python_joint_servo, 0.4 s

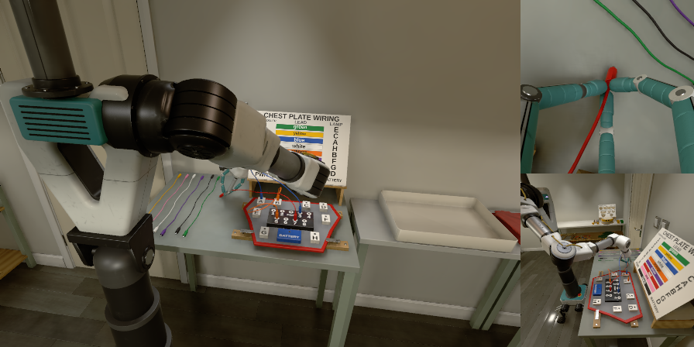R joints 47 34 -66 89 64 -57 43, 645 -65 887, 23 45 -86, 97 -1 25, 3, tips 0 -7 199, 8 5 200, -6 3 200. Torso joints 521. Base. Camera -415 -365 1549, 88 12 -46, 14 -99 2
arm.servo_j([0.821, 0.600, -1.159, 1.557, 1.117, -0.997, 0.746])
arm.gripper.move(0.003)
arm.move_thumb(0.000, -0.007, 0.199)
arm.move_index(0.008, 0.005, 0.200)
arm.move_middle(-0.006, 0.003, 0.200)
torso.move(0.521)
base.move(0.000, 0.000, 0.000)

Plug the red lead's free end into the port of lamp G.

arm.servo_j([0.836, 0.637, -1.147, 1.639, 1.108, -1.053, 0.814])
arm.gripper.move(0.000)
arm.move_thumb(0.000, -0.004, 0.199)
arm.move_index(0.002, 0.001, 0.199)
arm.move_middle(-0.005, 0.003, 0.199)
